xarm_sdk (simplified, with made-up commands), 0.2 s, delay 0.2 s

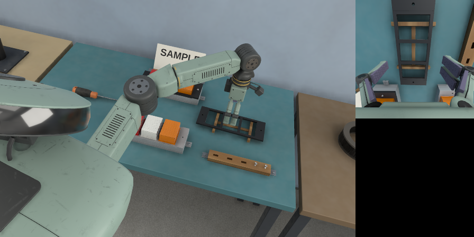R 850 -220 81, 3 -1 -100, -99 -17 -3, 116. Base. Camera -64 -344 894, 67 25 -70, 43 -90 10
arm.set_servo_cartesian([849.8, -219.8, 81.0, -178.5, -0.6, -80.4])
arm.set_gripper_position(824)
base.move(0.0, 0.0, 0.0)

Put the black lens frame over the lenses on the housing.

arm.set_servo_cartesian([857.2, -227.2, 57.6, -180.2, 0.0, -80.5])
base.move(0.1, -0.1, 0.0)
